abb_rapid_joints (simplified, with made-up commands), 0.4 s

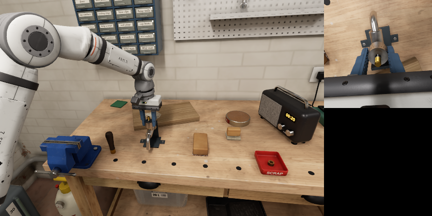R joints 39 31 91 0 58 -19, 503 -360 118, 0 0 -100, 33 94 0, 33. Torso joints 489. Camera -171 -385 550, 88 -4 -48, -8 -99 -6
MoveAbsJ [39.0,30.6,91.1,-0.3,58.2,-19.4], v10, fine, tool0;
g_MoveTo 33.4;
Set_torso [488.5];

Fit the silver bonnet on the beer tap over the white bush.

MoveAbsJ [39.0,30.9,91.1,-0.2,58.3,38.2], v10, fine, tool0;
g_MoveTo 22.7;
